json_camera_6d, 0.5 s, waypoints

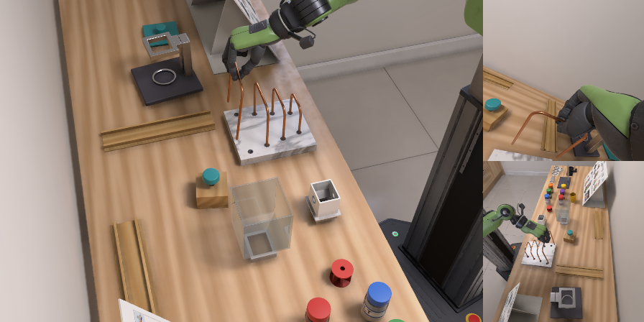R -8 -195 1310, -25 67 69, -97 -17 -18, 0, tips 15 42 124, 23 52 125, 6 52 125, -10 41 61. Base. Camera 1067, 0 -66 -76
{"arm": {"position": [-0.008, -0.195, 1.310], "rotation": [0.005, 0.718, -0.696, -0.968, -0.172, -0.185], "gripper": 0.000, "thumb": [0.015, 0.042, 0.124], "index": [0.023, 0.052, 0.125], "middle": [0.006, 0.052, 0.125], "ring": [-0.010, 0.041, 0.061]}, "base": [0.000, 0.000, 0.000]}

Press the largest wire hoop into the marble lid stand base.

{"arm": {"position": [0.003, -0.174, 1.320], "rotation": [0.073, 0.715, -0.695, -0.969, -0.113, -0.218], "gripper": 0.000, "thumb": [0.016, 0.045, 0.123], "index": [0.023, 0.050, 0.124], "middle": [0.006, 0.051, 0.124], "ring": [-0.010, 0.041, 0.061]}, "base": [0.000, 0.000, 0.000]}
